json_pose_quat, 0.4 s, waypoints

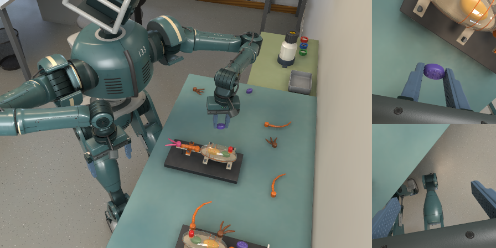R 329 -202 168, 0 -1 -100, 0 -100 1, 110. L 367 222 111, 0 0 -100, -57 -82 0, 31. Base. Camera 1000 -435 1014, -56 44 -71, 61 79 1
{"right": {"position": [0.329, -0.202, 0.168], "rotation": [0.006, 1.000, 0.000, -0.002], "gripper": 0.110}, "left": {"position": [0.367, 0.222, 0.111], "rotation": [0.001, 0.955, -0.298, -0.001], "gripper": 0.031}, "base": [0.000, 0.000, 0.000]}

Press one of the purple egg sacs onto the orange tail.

{"left": {"position": [0.343, 0.122, 0.110], "rotation": [0.000, 0.901, -0.435, -0.001], "gripper": 0.020}}
